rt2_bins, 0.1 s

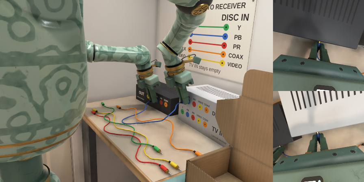R 572 -55 103, 34 -11 -94, -30 -95 0, 11. L 604 135 54, 32 -6 -95, -20 -98 0, 10. Base. Camera -150 -567 384, 65 70 -28, 73 -68 1

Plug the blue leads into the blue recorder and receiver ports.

0 130 128 128 128 128 128 255 130 127 128 128 128 128 254 128 128 128
